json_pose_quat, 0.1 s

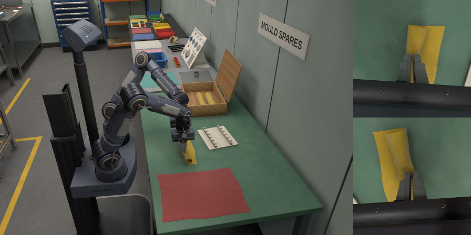R 430 -95 38, 1 0 -100, -100 -5 -1, 4. L 430 22 46, 0 0 -100, 100 5 0, 5. Base. Camera 292 -1295 948, 8 86 -51, 99 -10 -2
{"right": {"position": [0.430, -0.095, 0.038], "rotation": [0.004, -0.723, 0.690, -0.002], "gripper": 0.004}, "left": {"position": [0.430, 0.022, 0.046], "rotation": [0.000, -0.690, -0.724, 0.000], "gripper": 0.005}, "base": [0.000, 0.000, 0.000]}

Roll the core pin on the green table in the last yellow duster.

{"right": {"position": [0.429, -0.095, 0.033], "rotation": [0.002, -0.723, 0.690, 0.001], "gripper": 0.007}, "left": {"position": [0.425, 0.021, 0.037], "gripper": 0.007}}
